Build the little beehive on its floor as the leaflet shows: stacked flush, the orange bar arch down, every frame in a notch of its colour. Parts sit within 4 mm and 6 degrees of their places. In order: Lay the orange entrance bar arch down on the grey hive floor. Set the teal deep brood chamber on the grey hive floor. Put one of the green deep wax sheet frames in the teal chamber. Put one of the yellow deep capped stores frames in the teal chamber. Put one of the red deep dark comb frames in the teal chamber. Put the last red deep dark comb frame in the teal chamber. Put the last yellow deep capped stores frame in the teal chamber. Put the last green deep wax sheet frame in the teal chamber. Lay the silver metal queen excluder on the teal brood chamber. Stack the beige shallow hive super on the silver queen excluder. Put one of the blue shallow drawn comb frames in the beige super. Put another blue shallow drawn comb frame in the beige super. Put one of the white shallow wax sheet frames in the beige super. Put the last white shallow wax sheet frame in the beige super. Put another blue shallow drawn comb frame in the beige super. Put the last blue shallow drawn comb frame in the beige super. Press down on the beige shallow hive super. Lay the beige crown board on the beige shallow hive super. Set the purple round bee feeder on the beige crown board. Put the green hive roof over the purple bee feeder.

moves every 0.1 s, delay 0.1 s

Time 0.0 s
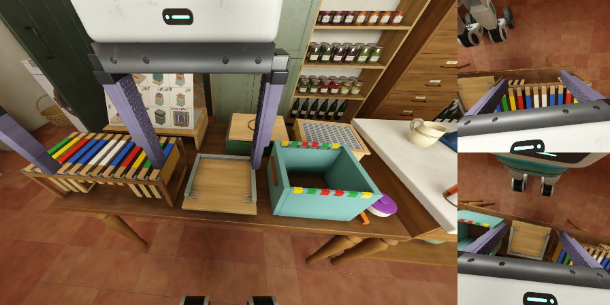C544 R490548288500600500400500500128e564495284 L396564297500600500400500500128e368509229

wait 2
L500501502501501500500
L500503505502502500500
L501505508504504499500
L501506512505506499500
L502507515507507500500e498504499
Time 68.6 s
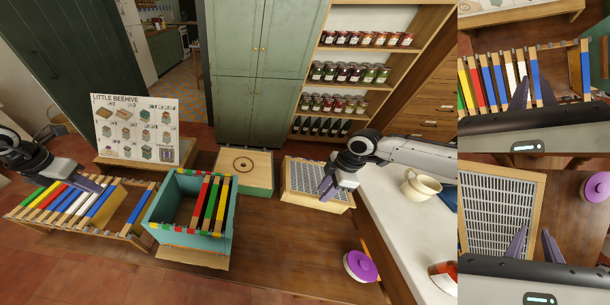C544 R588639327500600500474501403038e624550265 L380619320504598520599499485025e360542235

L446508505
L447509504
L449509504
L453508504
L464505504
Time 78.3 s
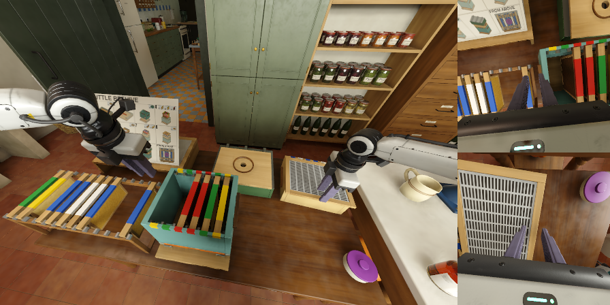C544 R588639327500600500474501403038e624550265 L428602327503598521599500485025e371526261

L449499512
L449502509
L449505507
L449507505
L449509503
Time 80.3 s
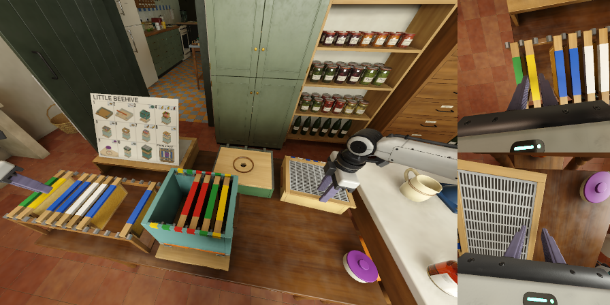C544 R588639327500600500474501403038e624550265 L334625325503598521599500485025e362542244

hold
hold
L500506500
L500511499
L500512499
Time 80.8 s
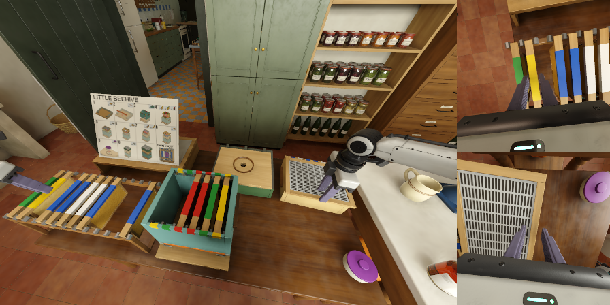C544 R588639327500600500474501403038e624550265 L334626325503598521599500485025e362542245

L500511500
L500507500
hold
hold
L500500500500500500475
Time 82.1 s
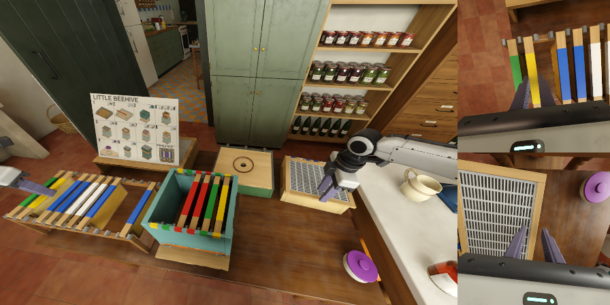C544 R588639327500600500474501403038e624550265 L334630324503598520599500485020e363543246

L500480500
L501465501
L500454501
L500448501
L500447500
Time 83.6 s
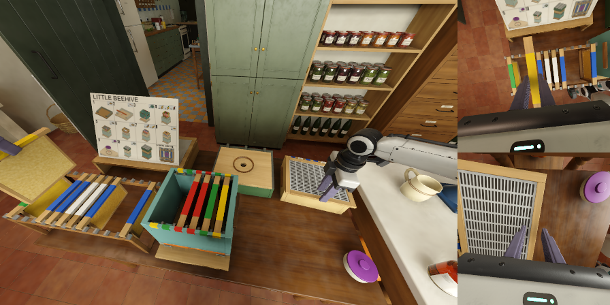C544 R588638327501600500474500403038e624550265 L363575323502598521599501485020e362534238

L553499496
L554499497
L554499497
L554499496
L554499496
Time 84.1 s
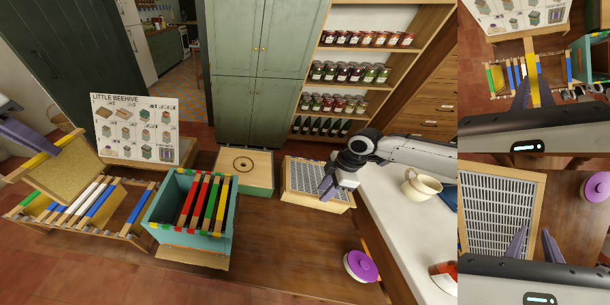C544 R588638327501600500474501403038e624550265 L392575320502598521599501485020e362533240

L553500496
L553499497e507484517
L553499496e509481519
L553498496
L553499496
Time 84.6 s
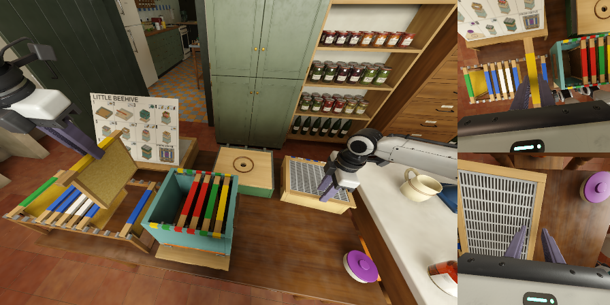C544 R588639327501600500474501403038e624550265 L419575319503598521599500485020e367525251

L552499497
L552499497
L548500496e522480526
L541501497e521482522
L528504498
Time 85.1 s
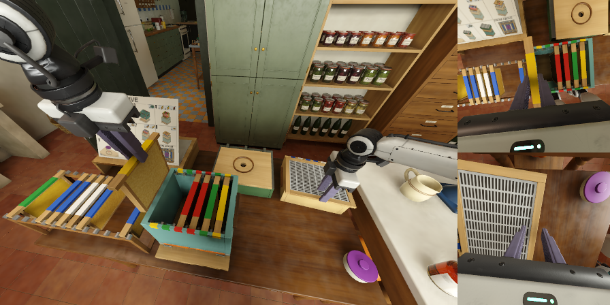C544 R588639327500600500474501404038e624550265 L445576317503598521599500485020e378515266

L515507499
L505505500
hold
hold
hold
L500509500
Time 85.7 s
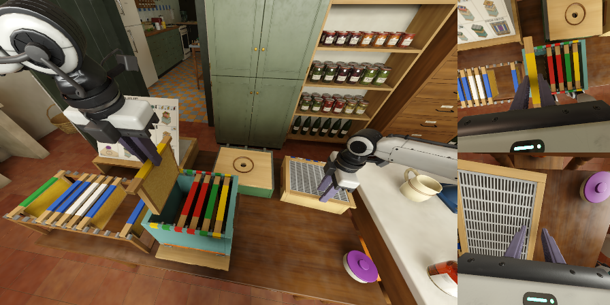C544 R588639327500600500474500403038e624550265 L449579317503598521599500485020e380514268

L501520499
L501530499
L501536500
L500540500e500513506
L499542499e500513506
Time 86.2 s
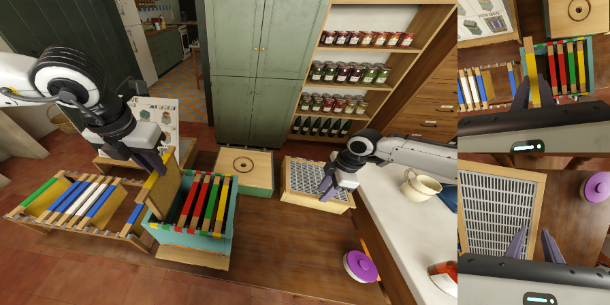C544 R588639327500600500474501403038e624550265 L450594317503598521599500485020e380521271

L500540500501500500500e500515507
L501538500503500500500e501514507
L500531500503500500500
L500523499502500499500
L500513499
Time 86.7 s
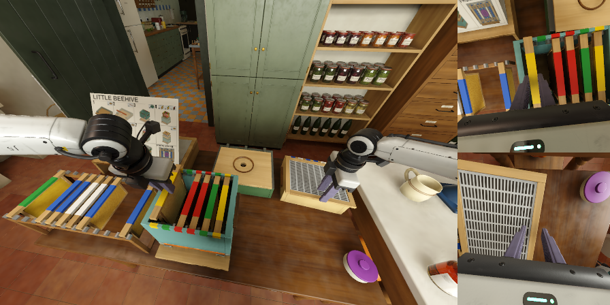C544 R588639327500600500474500403038e624550264 L450614317503597525599500485020e380528274

L500506498
L499502499499500501500
L498503499498500501500
L499506500497500500500
L500509500497500500510
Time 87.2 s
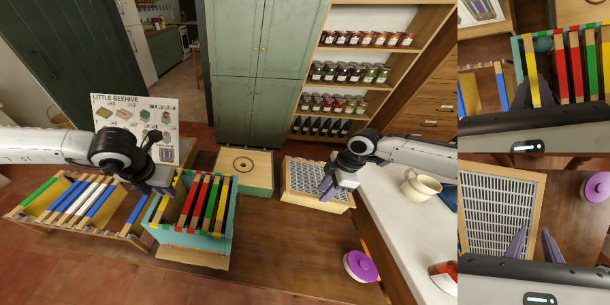C544 R588639327500600500474501404038e624550265 L449619316503597523599500485020e380530275

L501506500499500501504
L502502499
L502500499
L502500499500500499500
hold
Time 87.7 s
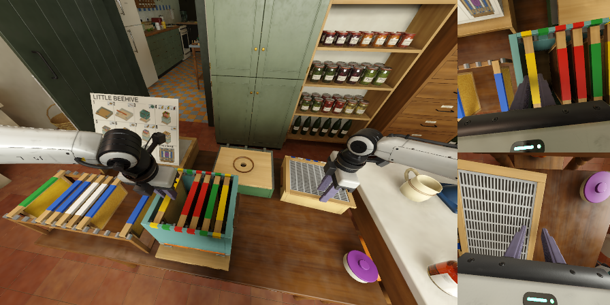C544 R588639327501600500474501403038e624550265 L449621317502598521599501485020e382530277

hold
hold
hold
hold
L500492499
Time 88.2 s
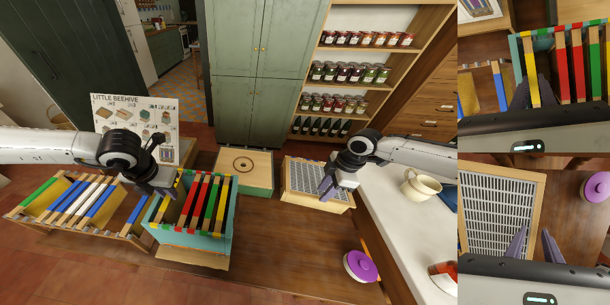C544 R588639327500600500474501403038e624550265 L450621316503598521599500485024e381530276

L500483500
L496477502
L490477504
L477482509e488494483
L466487515
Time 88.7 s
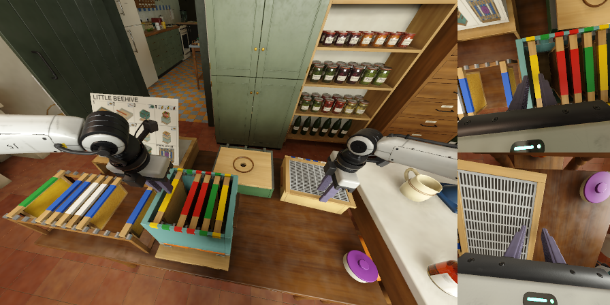C544 R588639327500600500474501404038e624550265 L444611318503598521599500485024e377527271

L457494519
L453500521
L452504522
L452506522
L451506521e492505486
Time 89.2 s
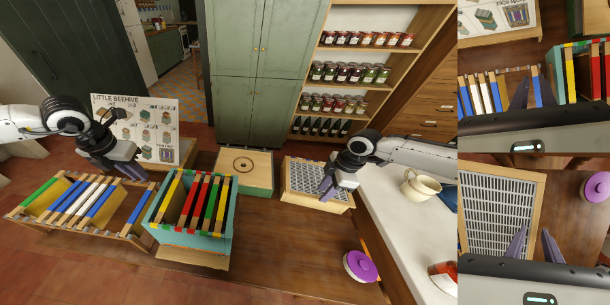C544 R588639327500600500474501403038e624550265 L419611330504598520599499485024e369532259

L451506519
L450506517
L450507514
L448507510
L448507506501500501503
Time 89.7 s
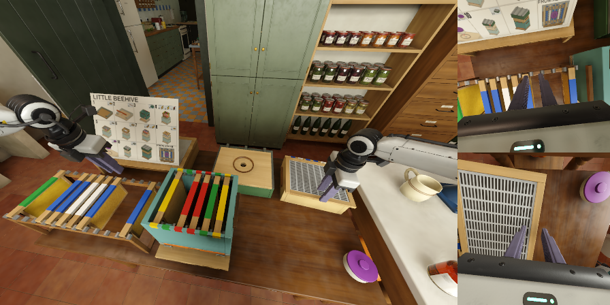C544 R588639327500600500474501403038e624550265 L392614338504598520599499485024e366535254

L448507502
L448508498e496504490
L448508494e496503491
L449508491e496505491
L450509488e497505492
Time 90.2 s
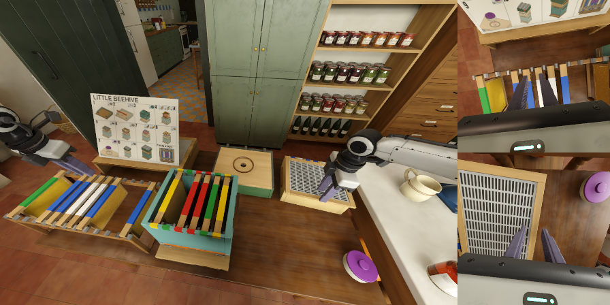C544 R588639327500600500474501404038e624550265 L363619337504598521599500485027e364539249

L449509487
L450507487
L450508486
L452508486
L457508488
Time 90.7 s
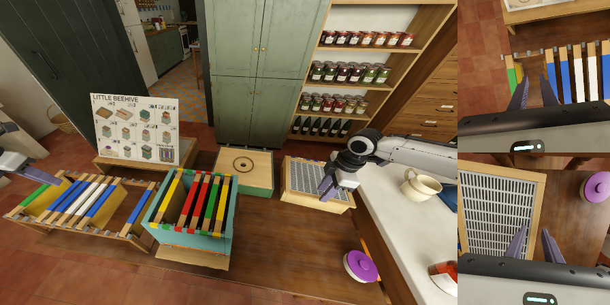C544 R588639327500600500474501403038e624550265 L333623328504598521599500485027e363541248

L468506492
L479504495
L489501497
hold
L499500500
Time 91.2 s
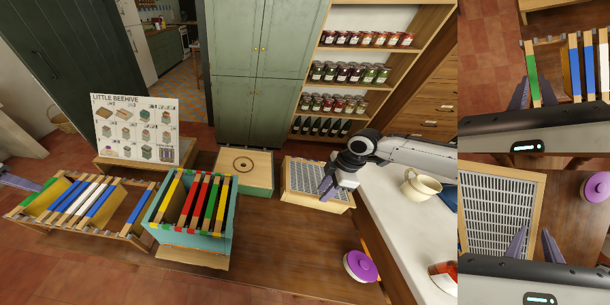C544 R588639327500600500474501404038e624550265 L325624326503598521599500485027e364543251

hold
L500501500
L500506500
L500511499
L500512500
L500511500
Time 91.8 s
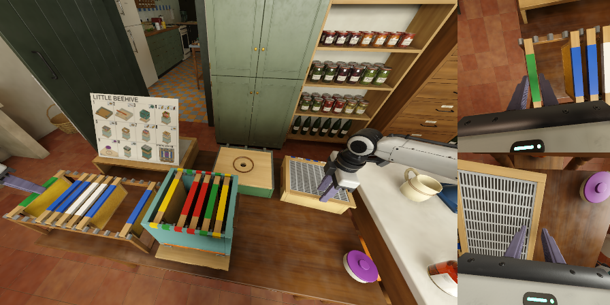C544 R588639327500600500474501403038e624550265 L325628326503598521599500485027e365544252

L500507500499500500500
L500502500
L500500501500500500500
L500499500500500500473
L500500500
hold
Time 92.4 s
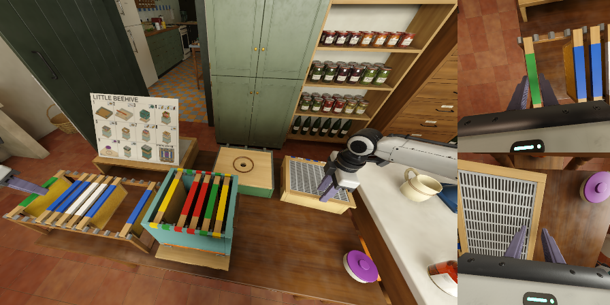C544 R588639327500600500474501403038e624550265 L325630326503598520599500485027e365545253

hold
hold
hold
L500491500
L500479500
L500465500
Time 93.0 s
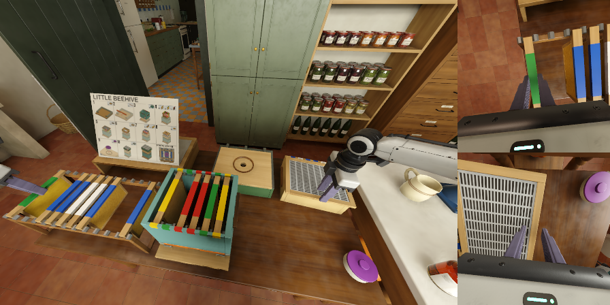C544 R588639327500600500474500403038e624550264 L325627326503598520599500485019e365543252

L501454500
L500448499e499482493
L500446500
L500445500
L502446500500500500500
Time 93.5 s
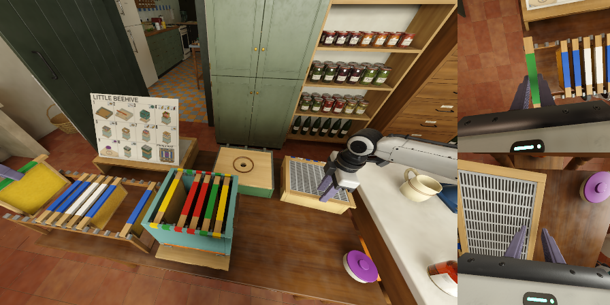C544 R588639327500600500474501404038e624550265 L325601326503598520599500485019e364535250

L508450500
L515454499
L528462498
L539471497
L547481496
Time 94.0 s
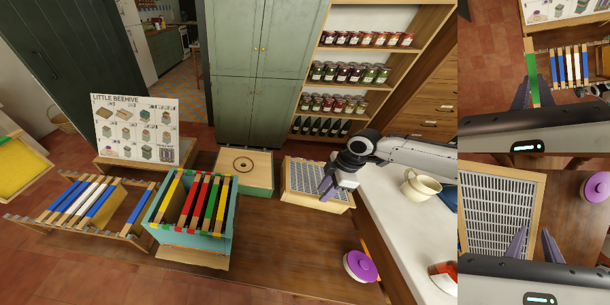C544 R588639327500600500474500403038e624550265 L334576325502598520599501485019e364530245

L553488496
L555495496
L556499496
L556501495e499500495
L556501496e500497497
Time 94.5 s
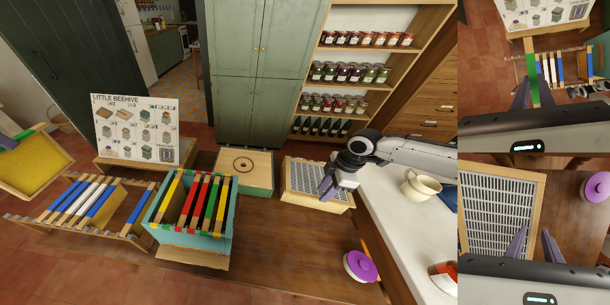C544 R588639327500600500474500403038e624550265 L363572323502598521599501486019e362533239

L557501496
L556502496
L556501496
L557501496
L557501496
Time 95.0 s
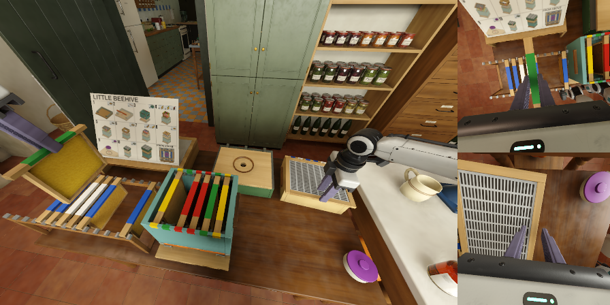C544 R588639327501600500474501403038e624550265 L393572321502598521599501486019e363529243

L556501496e508483516
L555501495e511480519
L555500495e513480522
L555501496e517478525
L555501496
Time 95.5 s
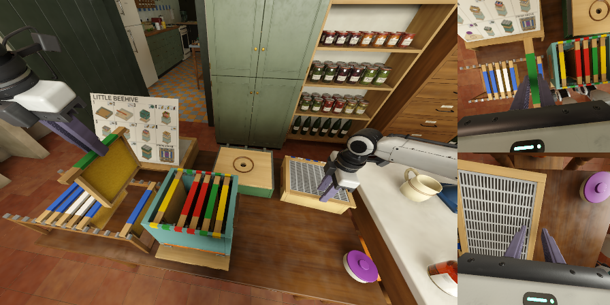C544 R588639327501600500474501403038e624550265 L424572318502598520599501485019e370519254

L555500496
L555501496
L550505496e528481526
L542510497
L527513498
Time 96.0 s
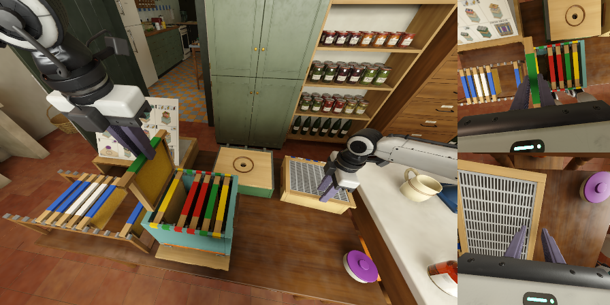C544 R588639327501600500474500403038e624550265 L452574316502598520599501485019e385508269

L514514499
L505509500
L501503500
hold
hold
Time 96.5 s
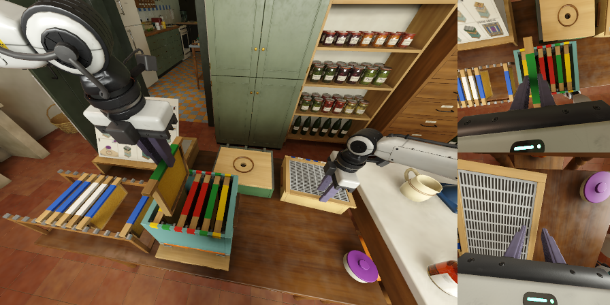C544 R588639327500600500474501403038e624550265 L458579315503598520599500485019e387508272

R500505500 L499510500
R500510499 L499521500
R499512499 L499531500
R499511500500500501462 L500537500e501511508
R499507500 L500541500e502512509
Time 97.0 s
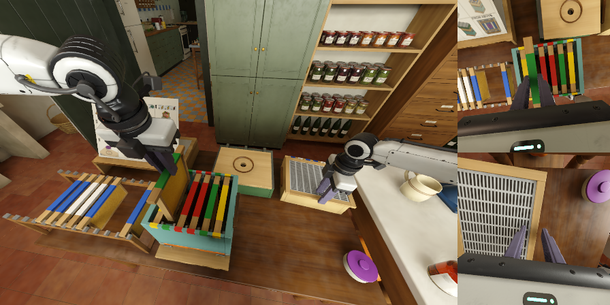C544 R588644327500600500474500404038e623551265 L458591315503598520599500485019e387513275

L500543500e503515511
L500542500501500500500
L500539500503500500500
L500532500503500499500
L500524501502500499500
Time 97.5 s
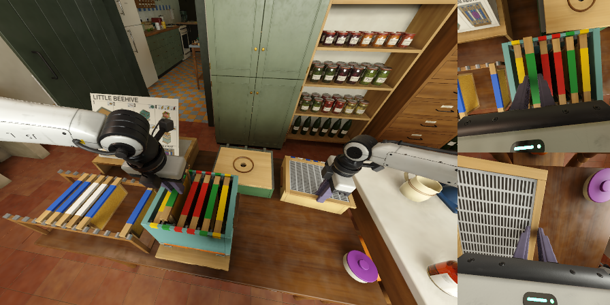C544 R588644327500600500474500404017e623552265 L458613316503597523599500485019e388522280

L500513499
L500506498
L500509498498500501500
L500514500496500501510
L500510500497500500506e505501504
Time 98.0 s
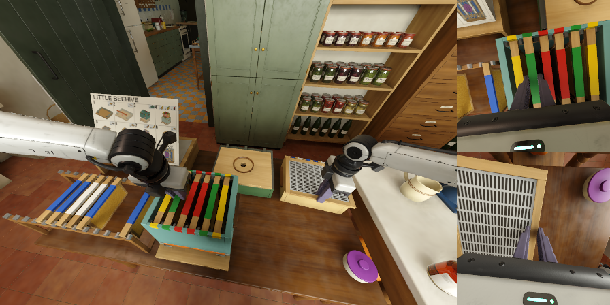C544 R588644327500600500474500404017e623552265 L458621315503598520599500485019e389525282

L500503500499500500500e502498501
hold
hold
hold
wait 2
R500491500 L500492500
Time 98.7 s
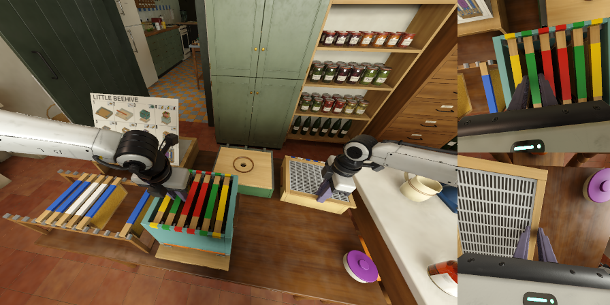C544 R588644327500600500474500404017e623552265 L458621315503598520599500485025e390525283

R498482499 L500483500500500500505
R488473495 L500473500
R478468489 L500468500
R468467484 L500473500
R461469480e497488506 L500481500
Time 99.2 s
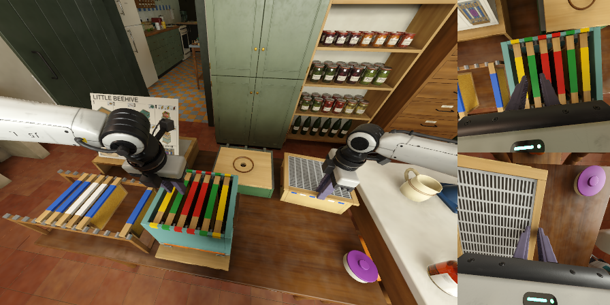C544 R579630322500600500473500404017e624548264 L458608315503598520599500485030e388519279

R459471479 L500490500
R458471479
R457471478
R458472479
R460472480
